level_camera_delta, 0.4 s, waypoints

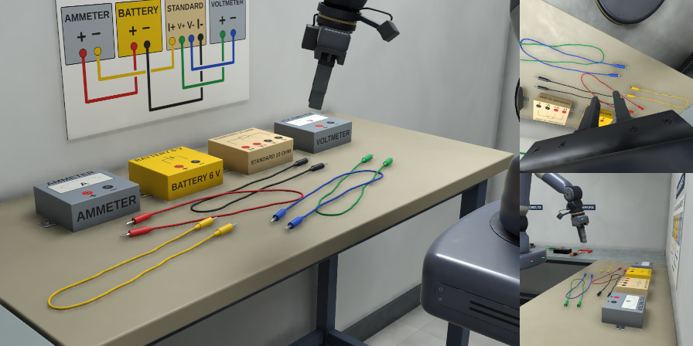R 94 269 1141, -22 98 2, -6 1 -100, 26. Camera 472, 0 33 94, 100 -1 0

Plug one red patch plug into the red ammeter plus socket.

R351536456498458515500
